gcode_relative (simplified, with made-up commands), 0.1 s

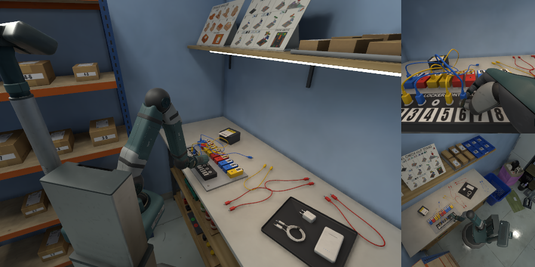R 522 -162 55, 69 25 -68, 41 -91 8, 0, tips 17 38 124, 16 59 125, 7 45 63. Base. Camera -438 -438 742, 86 25 -45, 26 -96 -3

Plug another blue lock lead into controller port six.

G91 G1 X-0.2 Y-0.5 Z1.5
M100 (thumb) -0.7 -5.3 2.4
M100 (index) -1.5 4.5 2.4
